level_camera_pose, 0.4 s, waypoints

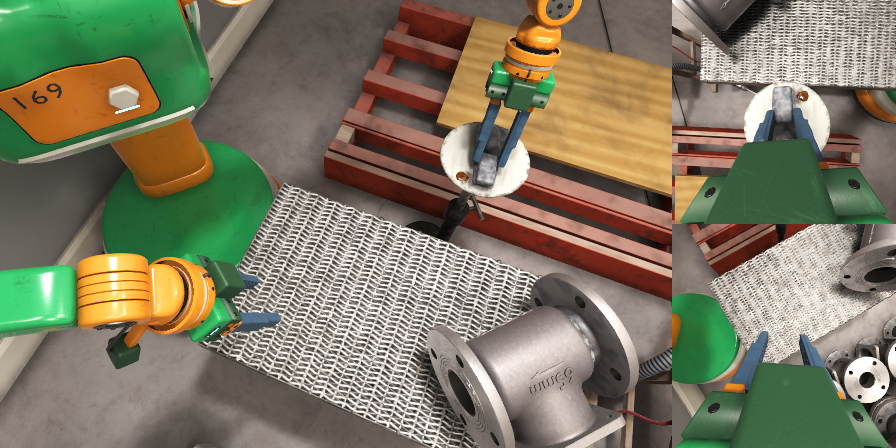R -96 559 157, 35 91 22, 53 0 -85, 46. L 240 598 399, -11 92 -39, -97 -1 26, 27. Camera 1036, 0 90 43, 100 0 0
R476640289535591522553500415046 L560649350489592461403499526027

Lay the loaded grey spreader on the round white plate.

L560651350489592462403499526000
